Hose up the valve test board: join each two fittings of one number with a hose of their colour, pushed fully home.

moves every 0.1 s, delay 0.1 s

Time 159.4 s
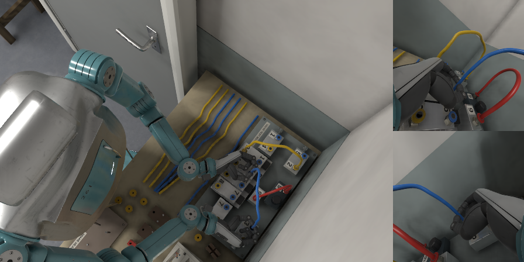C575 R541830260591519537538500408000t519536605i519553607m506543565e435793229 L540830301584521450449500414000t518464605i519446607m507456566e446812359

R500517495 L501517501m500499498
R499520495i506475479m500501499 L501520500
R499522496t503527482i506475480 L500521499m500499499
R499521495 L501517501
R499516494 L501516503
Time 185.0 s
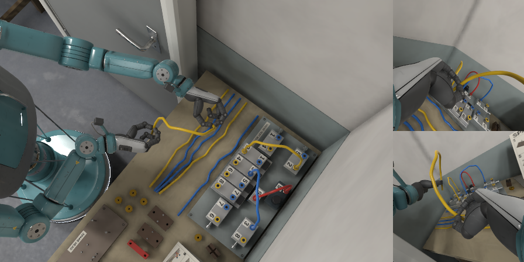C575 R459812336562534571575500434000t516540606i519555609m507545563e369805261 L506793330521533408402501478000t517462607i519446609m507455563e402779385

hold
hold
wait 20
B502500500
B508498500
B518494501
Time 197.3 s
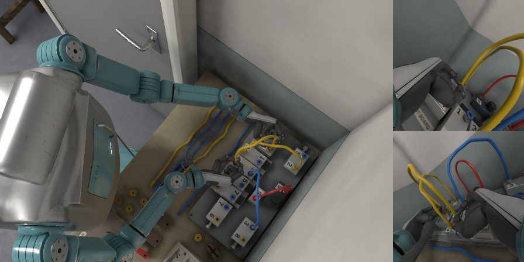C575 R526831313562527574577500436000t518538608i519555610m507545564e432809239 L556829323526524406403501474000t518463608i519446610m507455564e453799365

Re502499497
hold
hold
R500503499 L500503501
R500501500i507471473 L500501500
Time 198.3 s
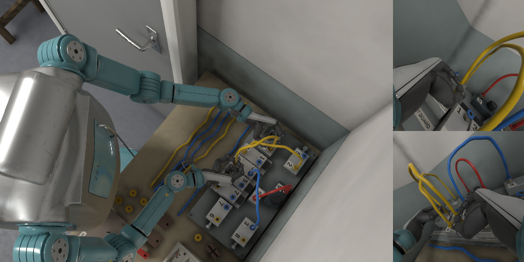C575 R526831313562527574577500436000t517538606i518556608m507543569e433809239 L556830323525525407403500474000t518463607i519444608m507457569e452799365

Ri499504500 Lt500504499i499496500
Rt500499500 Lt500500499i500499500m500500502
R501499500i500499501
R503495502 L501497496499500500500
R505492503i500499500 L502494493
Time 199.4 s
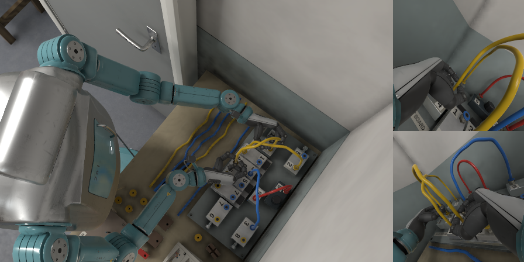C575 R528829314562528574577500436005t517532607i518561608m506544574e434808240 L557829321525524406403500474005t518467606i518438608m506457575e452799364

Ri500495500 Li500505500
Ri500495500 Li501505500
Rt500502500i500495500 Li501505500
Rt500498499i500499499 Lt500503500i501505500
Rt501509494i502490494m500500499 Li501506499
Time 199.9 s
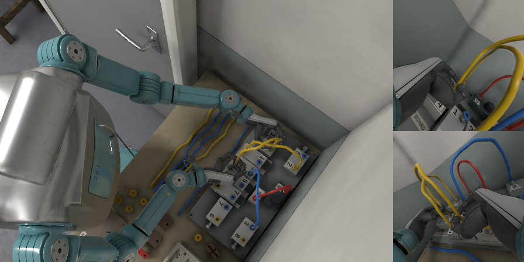C575 R528829314562527574577500436000t517536607i518556609m506543574e434808240 L557829321525524406404500474000t518464607i519444609m506457575e452799365

Rt502515490i503485490m500500497 Lt501491495i502509494m500499498
Rt502515492 Lt502483491i503514490m500500497
R500500500i503487492m500500497 L500501500m500500497
R500505500m500500497 L500505500m500500497
R500509500m500500497 L500510501t501484492m500500497
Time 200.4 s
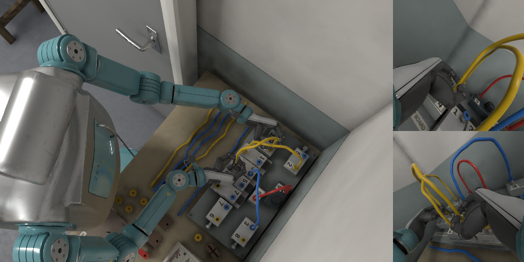C575 R528829314562528574577500436000t518536606i519554607m506543571e434808240 L557829321525524406403500474000t518464606i519446608m506457572e452799364

R499510499t501515491i503486491m500500497 L500510501t501483491i503515490m500500497
Rt502518489i504483489m500500497 Lt502480488i504517487m500500497
Rt502521487i504481487m500500497 L499509500t503477486i505520485m500500497
Rt503523485i505479485m500500497 Lt503475484i505522483m500500497
R501508498t503526482i506476482 Lt504472480i506525479m500500497
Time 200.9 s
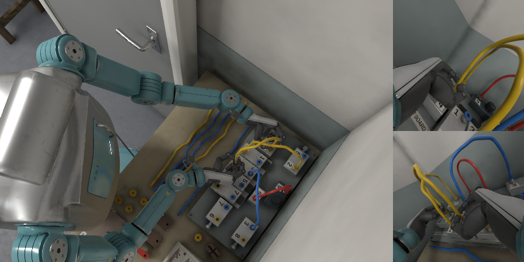C575 R527830314562527574577500436000t519537605i519554606m506544566e434808241 L557830321526524406404501474000t518464605i519446607m506456567e454798364

R503513497t504527480i506475480m500501498 L497513499m500500497
R504517497t503527481 L496517498t504472480m500499498
R503520497i506476481 L495520497m500499498
R502521496i506476482 L495521498i506525481m500499499
R502517495 L497520499501500502500t504473482
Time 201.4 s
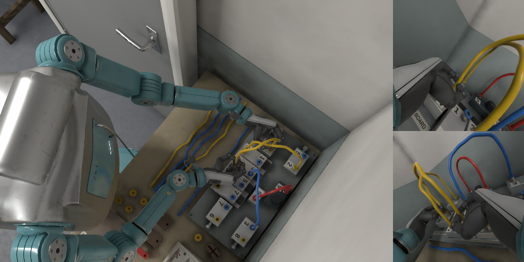C575 R528832315562527574577500436000t519537604i519554605m506545563e434808242 L556831320526523406404502474000t519463604i519446606m506456563e454797363

R503517494 L499516501
L498515501
R502516495
hold
Rt503526483 L497515501
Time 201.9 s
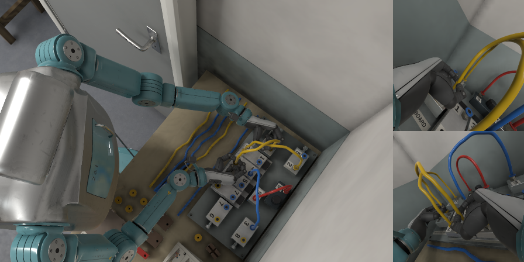C575 R528832315562527574577499436000t519537603i519554605m506545563e435808242 L556832320526524406404502474000t519463604i519446606m506455563e455797362

hold
hold
R500508495 L499507502
R499501496 L500500503
R499498498e500500495 L500497503
R499496499t503526482 L500495502i506525480
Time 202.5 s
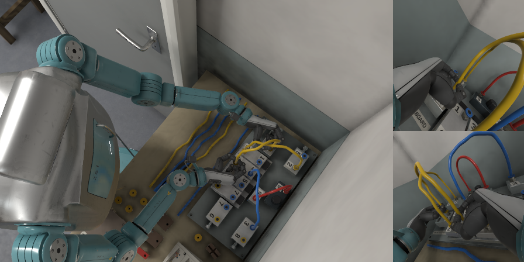C575 R528832314561528574577500436000t519537604i519554606m506545563e434809241 L557832320525525407403501474000t519463604i519446606m506455563e454798363

Lt504473480
Rt503527481 Lt504474481i506524480
Rt503526482i506476482m500501499 L500498501t503477485i505522484m500499499
Rt503523485i505479485m500501498 Lt503476484i505522483
Rt502519488i504481488m500501497 Lt504473481i506525480
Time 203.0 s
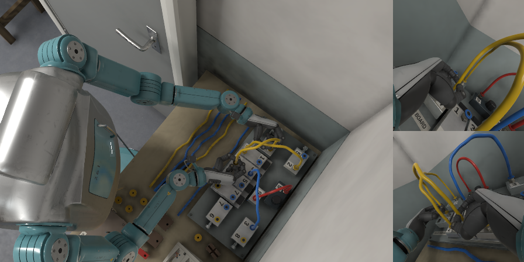C575 R528831314562528574577500436000t519537605i519554607m506545563e434808241 L557831321525525406404500474000t518463605i519446607m506455563e453799364

Rt501516491i503484491 Lt504472479i506526478
R499499500t501513493i503487493
Rm500500501 L500498501m500501501
Rt501514492
Rm500499502 Lt504473481i506525480
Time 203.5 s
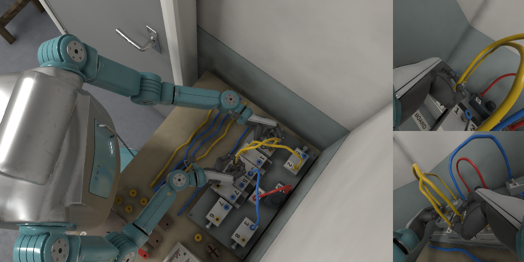C575 R528831314562527574577500436000t518536606i519554607m506546561e434808240 L557830321526524406404500474000t518463605i519446607m506455562e453799364

Lt504473480i506525479
Lt504472479i506526478
R499500500
R499501500 L500500500
Rt501513493i503489493m500500501 Lt504474482i506524481m500500501
Rt500505497i501498497m500500502 Lt501486492i502511491m500501505
Rt499495500i499508500m500499507 Lt500502500i500495499m500499507
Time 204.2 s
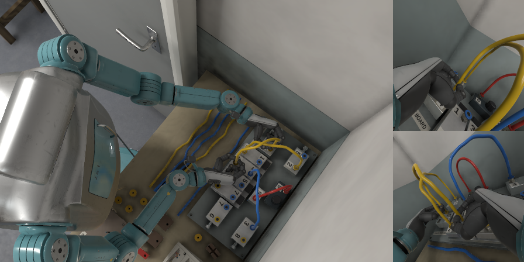C575 R528831314562527574577500436000t518536606i519554607m506545562e434808240 L557830321526524406404500474000t518463605i519446608m506455563e453799364

Rt499492502i498511501m500499510 Lt499509502i498489500m500500507
Rt499491503i498511501 L500500501t499511503i497488500m500500506
Rt500495501i499506501m500500505 Lt500510502m500501505
Lt500503499i500497500
Rt500500499m500500502 Li500501500
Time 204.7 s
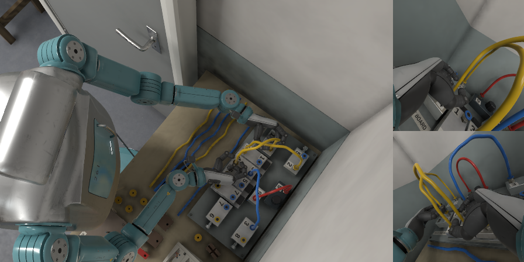C575 R528831314562528574577500436012t517528607i517566608m506543573e434808240 L557830321526524406404500474014t518474608i517433607m506456573e453799364

R497499496m500500501 L496500504t500498499
R491496489i500499500 L490499511
R489495485500499501500 L484498513504499498500
R491496487500497501500 L481498507510498495500e474515520
R495497491500496502500 L480500500515498493500e475512526
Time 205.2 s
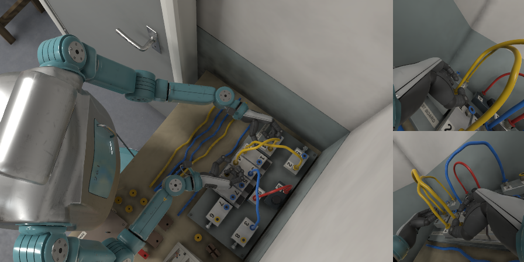C575 R524830310561528574577501437011t517528607i517566608m506543574e432809236 L552830325527528408404503473012t518472606i517434607m506456574e448802367

R496498494499495503500 L480501496516499492500e479508527
R498498495499495503500e499499489 L478502492516500492500
R499499495499495502500e497499492 L475502489515501493500
Re498499494 L479502490511501495500e480508501
R500499498500499501500 L489501493506501498500e491504500
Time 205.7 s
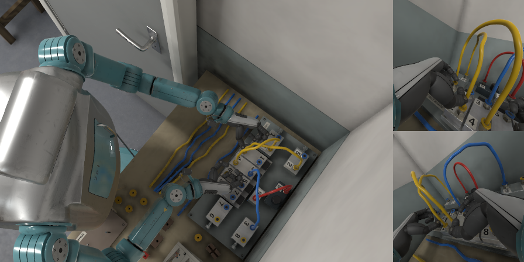C575 R522829307553532579582503443011t517528607i517566608m506543574e431808229 L541831323533549419406524475010t516470606i517434607m506456574e435807377

hold
Lt502504502
Lt502505502
hold
Lt503506503
R500501499 Lt503507503
hold
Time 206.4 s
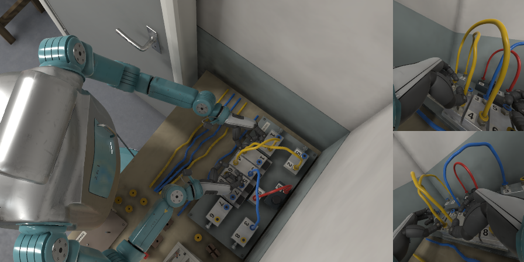C575 R523829307552532579583504444011t517528607i517566608m506543574e431808228 L539831323533551421406525477009t516469605i517434607m506456574e433808378

Lt504507503
Lt504507503
hold
B499500500
Lt504506503 B493503501
B483507502
Lt504507503 B471512503
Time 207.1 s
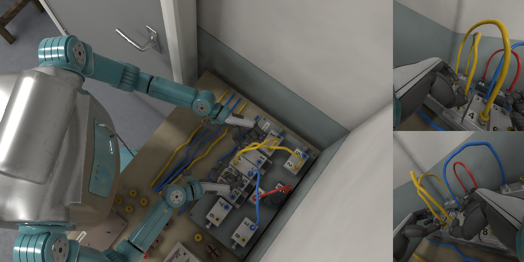C575 R522829307552532579583504444011t517528607i517566608m506543574e430808228 L539831323533551421406525477010t517470605i517434607m506456574e432808379

B460516505
Lt498498499 B452520507
Lt497495498 B447522507
B444524507
B443524507
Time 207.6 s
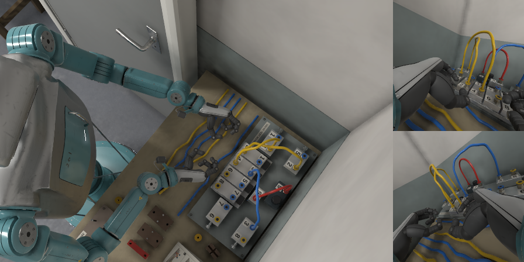C575 R499829319551532580584504445011t517528607i517566608m506543574e409808238 L516832334535551421406525475014t519475607i517434607m506456574e408808388

B445522507
B451520507
B458517506
B468513504
B479509503
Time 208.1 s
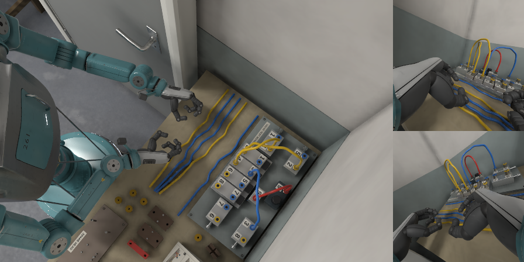C575 R470829334549532581585504447011t517528607i517566608m506543574e383808251 L486831350537551422407525473012t518472606i517434607m506456574e377808400

B491504501
hold
hold
hold
hold
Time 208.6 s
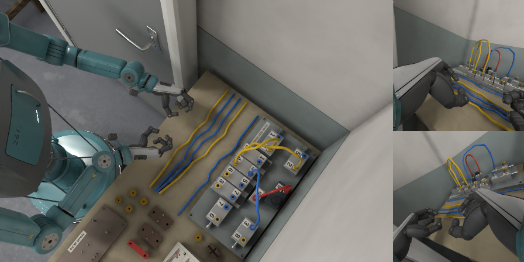C575 R465829336549532581585504448011t517528607i517566608m506543574e377808253 L481832352537551422407525472012t518472606i517434607m506456574e371808402

hold
hold
R502507495498494503500 L498490489507502498500
R504513490496488506500 L497481480513504496500
R506514487495486508500 L499477479517506495500e505500488
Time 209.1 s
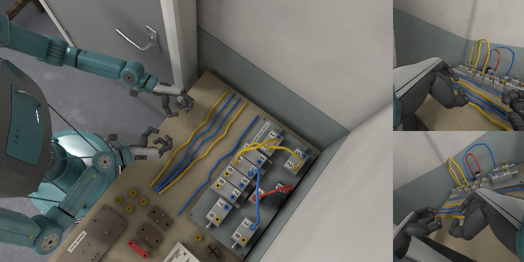C575 R465830336545533583587505451011t517528607i517566608m506543574e379807252 L480830351537553424407527474012t518472606i517434607m506456574e371809401

R506512489494486510500 L502477482518507495500e514494504
R505509491492489511500 L505477486517508496500e522489515
R504507491491492511500t500498500i500502500 L506479487517509497500t499502500i499497500e526486516
R503506493489494511500 L508480489517511497500e528483513
R504504494488496512500t500498500 L509481490516512498500t499504500i499497500e530481510
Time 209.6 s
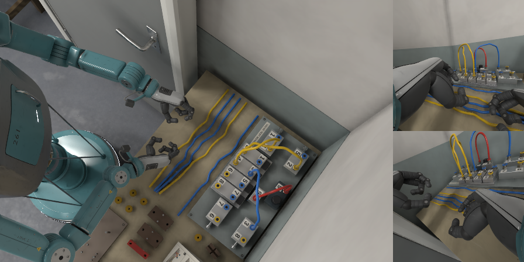C575 R466836331520549585594516469012t517528607i517566608m506543574e394794239 L481819342533572439408539497012t518472606i517434607m506456574e379806401

R503503495486498512500t499496500i499504500 L510482492516512499500t500504500i500497500
R502502495485500511500t500498500i500502500 L511484494516512500500t500503500
R501501497483502510500t499495500i499505499 L511485494515512501500t499504500i499496500
R501501498482503509500t500498500i500502499e521482517 L510487494515511502500
R501501499482504508500t499495500i499505500 L510488496514511502500t499505500i499496500
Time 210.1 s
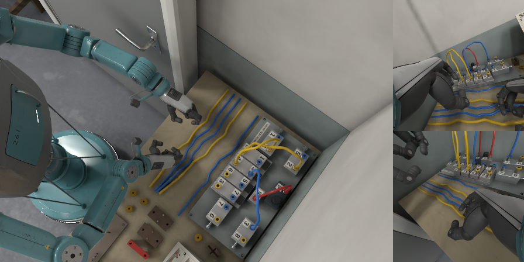C575 R467839327507571570590526465018t517524607i517570608m506543574e407782241 L486811338523587456412537528020t517477606i517429608m506456574e395794405

R501501500482504506500t500498500i500502500 L510490496514511503500t500503500
R501502501481504505500t499495500i499505500 L509492497513510503500t500504501i500496500
R501501501481504504500t500498500i500502500 L508493497512509504500
R501502501480504503500t499495501i499505501e512490533 L508495498512508504500t499504502i499496502
R501502501480505503500t500497501i500502500 L507496497512507504500t500502500i500498500
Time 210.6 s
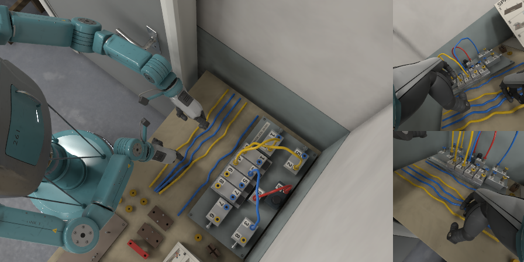C575 R467840326502591542584521450027t516518607i516576608m506543574e415776253 L491806337511596476418522552028t516483607i516423608m506456574e408781402

R501503502480504502500t499495503i499504503 L507498498512507504500t499504503i499497503
R500505502481504502500t500498502i500502502 L506499498511507504500i499497503
R500507502482503501500t499498503i499502503 L505502498510506504500
R500507502485502500500i500501502 L503505499508504504500t500501501
R500505501491501500500 L502504500505502502500
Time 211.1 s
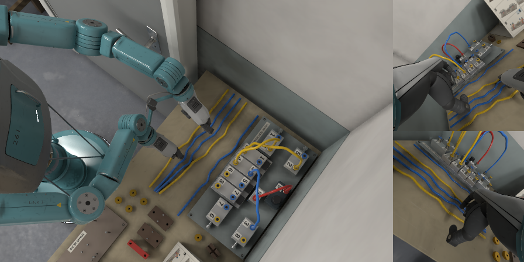C575 R468843325500600508579505440034t516513610i515581611m506543574e418773273 L494806337502600496424504565035t515487610i515419612m506456574e415769393

hold
hold
L500500500500500500500
R500502500
R500509499
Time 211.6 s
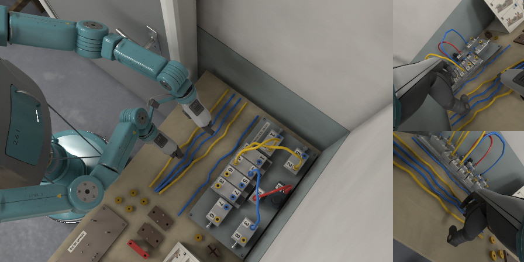C575 R468844325500600500579500439034t515513611i515581612m506543574e417773278 L494807337500600500425500567035t515488611i515418612m506456574e416767391

R500515497
R500517497
R500516499e493511505
R500511501e493510505
R497507502e496506504
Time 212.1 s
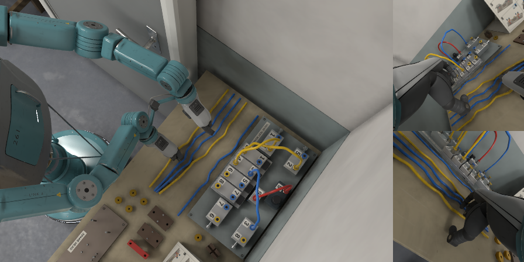C575 R468851324500600500579500439034t515513611i515581612m506543574e415777280 L494807337500600500425500567035t515488611i515418612m506456574e416767391

R487503509
R477502517
R473500522e491511510
R472500522e489512511
R473500521e490509512
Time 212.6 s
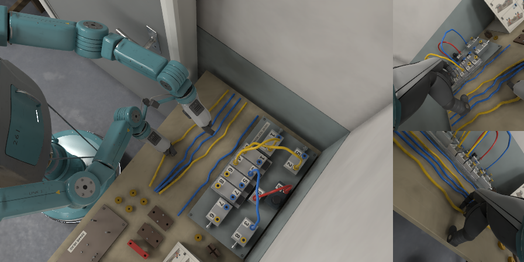C575 R458853332500600500579500439035t515513611i515582612m506543574e410782284 L494807337500600500425500567035t515488611i515418612m506456574e416767391

R475500519e493505511
R484500512
hold
hold
hold
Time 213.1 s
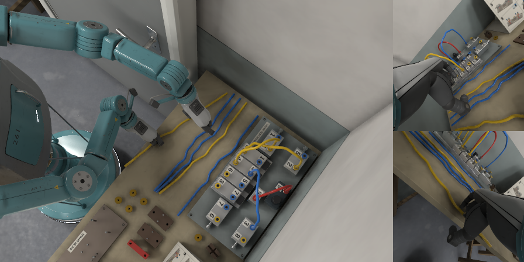C575 R450853338500600500579500439034t515513611i515581612m506543574e408784287 L494807337500600500425500567035t515488611i515418612m506456574e416767391

hold
hold
R501500500
hold
hold
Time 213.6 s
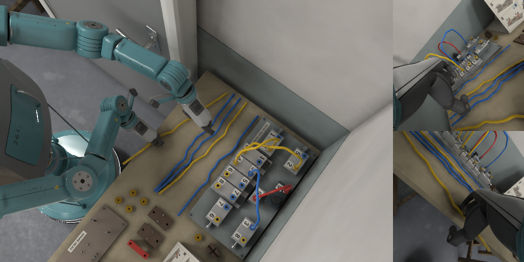C575 R450853338500600500579500439034t515513611i515581612m506543574e408784287 L494807337500600500425500567035t515488611i515418612m506456574e416767391

hold
R506492496
R514484490
R523483482
R530486476
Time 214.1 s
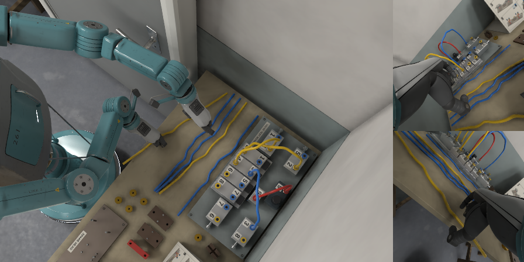C575 R454848335500600500579500439034t515513611i515581612m506543574e410782285 L494807337500600500425500567035t515488611i515418612m506456574e416767391

R534491473
R536496473
R532502476
R526506480
R516509487500500499500
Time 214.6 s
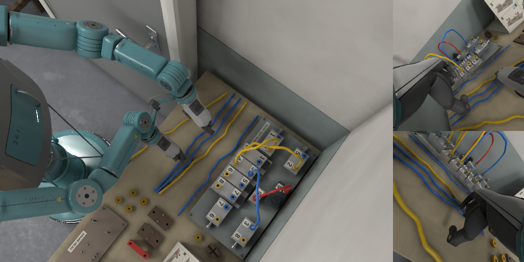C575 R471846322499600500579501439034t515513611i515581612m506543574e415778277 L494807337500600500425500567035t515488611i515418612m506456574e416767391

R508511493
R502512498
R500511500
R500508501
R498506502
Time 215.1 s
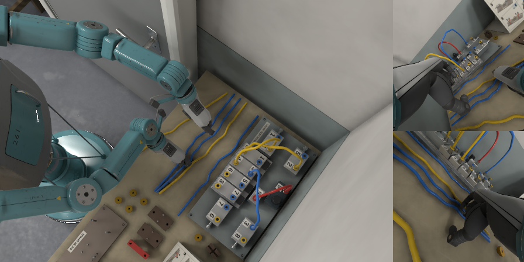C575 R474852319500600500579500439034t515513611i515581612m506543574e414779278 L494807337500600500425500567035t515488611i515418612m506456574e416767391

R491503507e500500503
R484499511
R483489504500502500500
R484481492500503500500
R479479478500504500500
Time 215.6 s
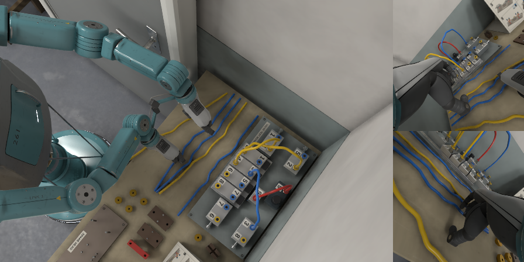C575 R468850322500600500578500437034t515513611i515581612m506543574e413780278 L494807337500600500425500567035t515488611i515418612m506456574e416767391

R472483469500505501500
R469489466500505501500
R470495468499505501500e495502463
R474500473499505501500
R480503479499504501500
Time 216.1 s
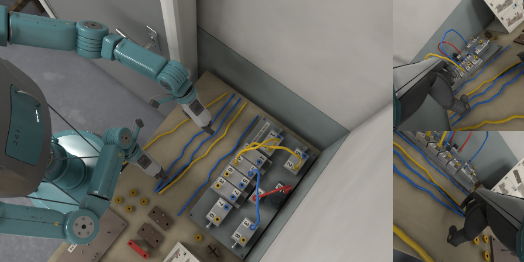C575 R454843306500600500572500431034t515513611i515581612m506543574e413781257 L494807337500600500425500567035t515488611i515418612m506456574e416767391

R489504488500503500500 L500500500
hold
hold
hold
R508504499500494501500
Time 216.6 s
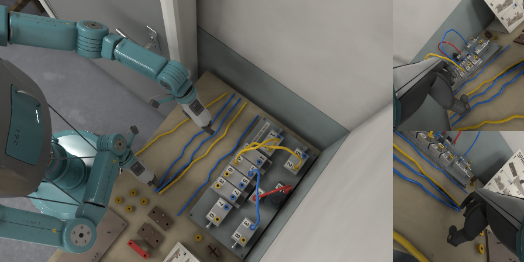C575 R450844302500600500570500429034t515513611i515581612m506543574e411782252 L494807337500600500425500567035t515488611i515418612m506456574e416767391

R515508499500488500500
R515512498500486500500
R510515499500488500500
R505514500500493500500
R502511500
